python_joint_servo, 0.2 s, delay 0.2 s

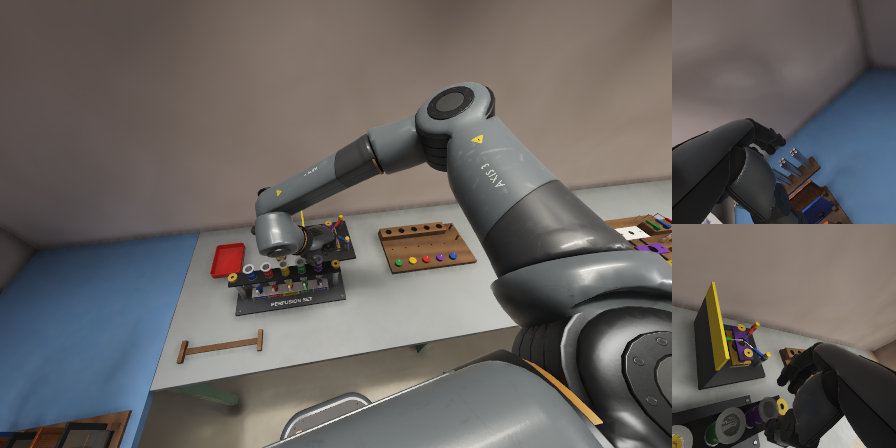R joints 97 36 -106 96 -107 90 -45, 488 -91 190, -6 -10 -99, 57 -82 5, 44, tips 17 17 123, 26 76 125, 6 78 124, -13 40 65. L joints 35 142 -62 111 -92 52 -100, 347 603 356, 0 1 -100, -23 -97 0, 96, tips 17 13 122, 29 -106 123, 6 -107 125, -18 -107 121. Torso joints 728. Base. Head -17 48. Camera 126 -22 721, 64 -20 -74, -30 -95 0
right.servo_j([1.684, 0.628, -1.852, 1.676, -1.862, 1.578, -0.790])
right.gripper.move(0.044)
right.move_thumb(0.017, 0.017, 0.123)
right.move_index(0.026, 0.076, 0.125)
right.move_middle(0.006, 0.078, 0.124)
right.move_ring(-0.013, 0.040, 0.065)
left.servo_j([0.610, 2.472, -1.084, 1.945, -1.598, 0.903, -1.754])
left.gripper.move(0.096)
left.move_thumb(0.017, 0.013, 0.122)
left.move_index(0.029, -0.106, 0.123)
left.move_middle(0.006, -0.107, 0.125)
left.move_ring(-0.018, -0.107, 0.121)
torso.move(0.728)
base.move(0.000, 0.000, 0.000)
head.move(-0.302, 0.834)

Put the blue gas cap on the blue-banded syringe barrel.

right.servo_j([1.685, 0.914, -1.912, 1.793, -1.822, 1.590, -0.703])
right.gripper.move(0.043)
right.move_index(0.026, 0.077, 0.124)
right.move_middle(0.006, 0.076, 0.124)
right.move_ring(-0.013, 0.040, 0.066)
left.servo_j([0.611, 2.472, -1.085, 1.943, -1.596, 0.903, -1.757])
torso.move(0.727)
